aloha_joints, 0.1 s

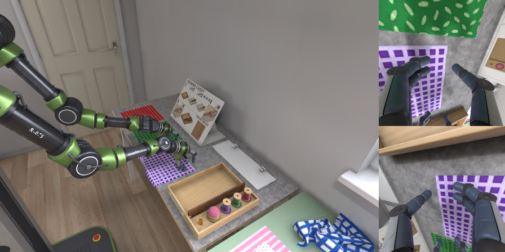R joints -14 19 56 -41 -20 -133, 697 -102 40, 35 0 -94, -94 1 -35, 41, tips 0 -29 146, 12 30 147, -12 29 147. L joints -15 20 55 -42 -20 -132, 697 92 39, 36 0 -93, 93 -1 36, 41, tips 0 28 146, 12 -30 147, -12 -30 147. Torso joints 747. Base. Camera 275 -824 837, 42 72 -56, 86 -51 0
[-0.269, 0.348, 0.964, -0.741, -0.346, -2.305, 0.33, 0.000, 0.028, 0.146, 0.012, -0.030, 0.147, -0.012, -0.030, 0.147, -0.253, 0.339, 0.980, -0.721, -0.352, -2.320, 0.32, 0.000, -0.029, 0.146, 0.012, 0.030, 0.147, -0.012, 0.029, 0.147, 0.747, 0.000, 0.000, 0.000]

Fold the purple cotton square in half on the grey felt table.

[-0.313, 0.107, 1.297, -0.743, -0.412, -2.304, 0.35, 0.000, 0.030, 0.146, 0.012, -0.031, 0.147, -0.012, -0.031, 0.147, -0.295, 0.099, 1.309, -0.732, -0.415, -2.314, 0.35, 0.000, -0.031, 0.146, 0.012, 0.031, 0.147, -0.012, 0.031, 0.147, 0.747, 0.000, 0.000, 0.000]
